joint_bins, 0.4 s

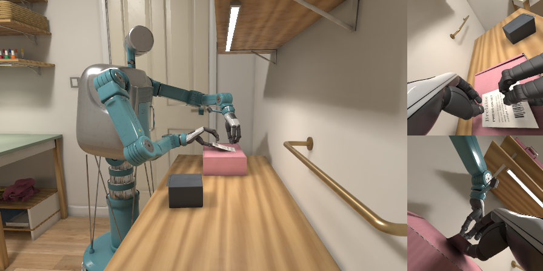R joints 38 24 -82 110 -67 -81 90, 497 -44 125, 88 1 -48, 48 1 88, 22, tips 15 28 124, 21 65 126, 4 65 125. L joints 83 11 -77 71 71 -59 0, 581 -41 129, -2 3 -100, -53 84 3, 4, tips 15 -37 125, 21 -56 125, 4 -56 125. Torso joints 261. Base. Camera 518 -1210 378, -6 98 -19, 100 6 0

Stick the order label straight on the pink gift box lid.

128 128 123 123 126 126 135 57 128 128 128 128 128 128 128 128 128 127 129 127 131 126 128 130 11 128 128 128 128 128 128 128 128 128 127 128 128 128
